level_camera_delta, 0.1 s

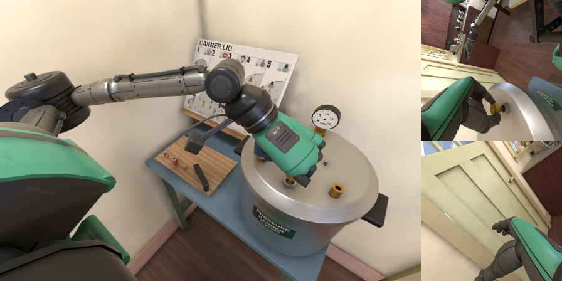R 549 323 -114, 41 16 90, 91 -6 -41, 96, tips 15 -12 123, 21 106 124, 4 106 125, -13 107 122, -28 104 102. L 137 304 217, 39 88 26, -56 0 83, 10, tips 15 -28 124, 15 -62 126, 7 -45 62, -10 -42 56, -22 -42 51. Base. Head 38 38. Camera 605, -5 68 73, 100 7 0

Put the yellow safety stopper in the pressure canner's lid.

L498507500499500500490t502486496i502514496m500501501r499500500l500500500 B500500500
